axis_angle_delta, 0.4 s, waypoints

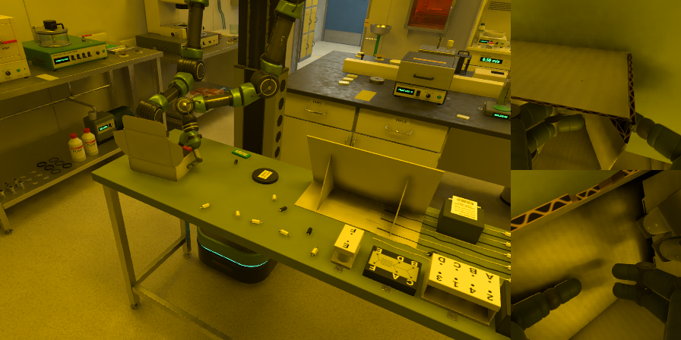R 508 -116 860, 10 42 -90, 18 89 43, 31, tips 0 -23 127, 12 25 131, -12 24 131. L 477 -27 877, 45 -12 -89, -7 98 -17, 34, tips 0 31 130, 12 -20 129, -12 -19 129. Base. Camera 1392 811 1608, -75 -41 -52, -50 87 4

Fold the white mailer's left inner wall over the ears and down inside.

right position: -0.4 0.1 -1.5; rotation: 0.97 0.25 0.07 1.3; gripper: 5.5; thumb: 0.0 -2.3 0.9; index: 0.0 0.0 0.0; middle: 0.0 0.0 0.0
left position: 0.1 -0.1 -0.3; rotation: -0.88 -0.02 -0.47 1.8; gripper: 1.3; thumb: 0.0 -0.7 -0.2; index: 0.0 0.6 -0.2; middle: 0.0 0.5 -0.2
base: 0.0 0.0 0.0
